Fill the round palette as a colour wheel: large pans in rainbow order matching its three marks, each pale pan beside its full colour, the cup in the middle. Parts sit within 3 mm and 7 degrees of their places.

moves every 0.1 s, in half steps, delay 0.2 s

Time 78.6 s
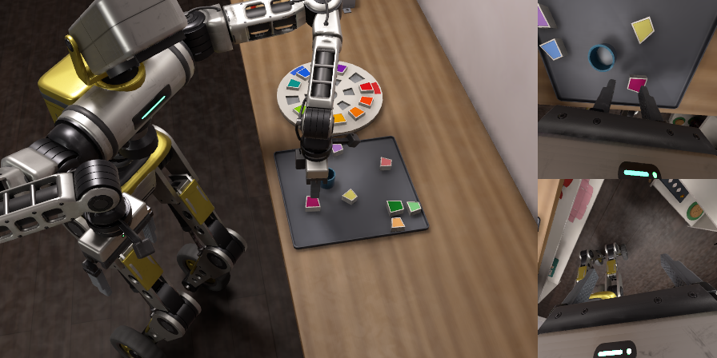C552 R434726381500600500448500414110e365682364 L518783463500600500502500400041e525705530

hold
hold
hold
L500518500
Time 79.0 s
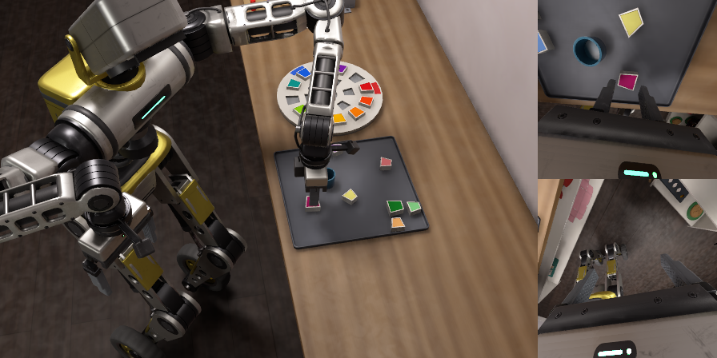C552 R434726381500600500448500414110e365682364 L518784461500600500503500400041e525705529

L500536500
L500538500502500499500
L500530500
L498518501
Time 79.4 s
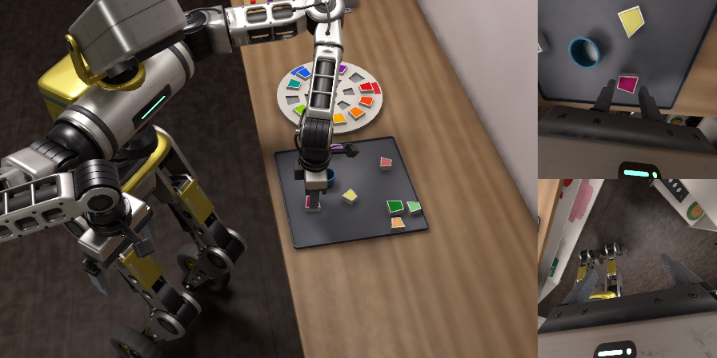C552 R434726381500600500448500414110e365682364 L518789461500600500503500400041e525708527

hold
hold
L500500500500500500489
hold
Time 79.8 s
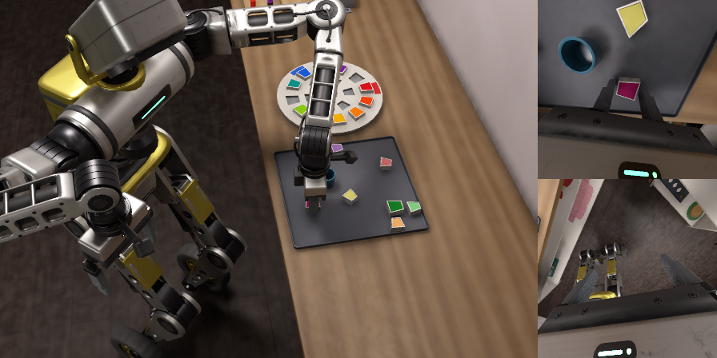C552 R434726381500600500448500414110e365682364 L518792461500600501503501400041e525709527

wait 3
L500500500500500500496
hold
hold
L500478500e498482504
L500458500e496472505
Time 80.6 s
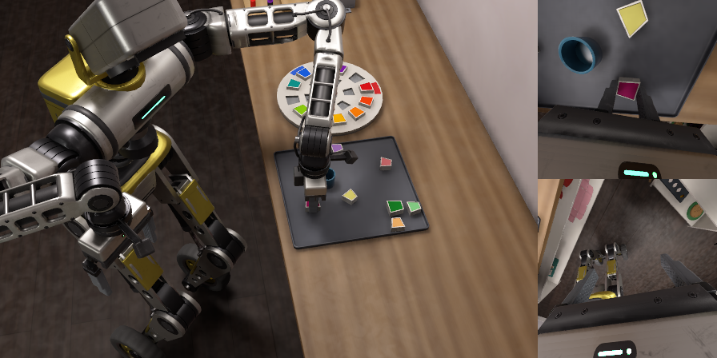C552 R434726381500600500448500414110e365682364 L518792461500600501503501400033e525709527

L500450500
L500452503500498500500
L506470518500490500500
L513488538500478500500
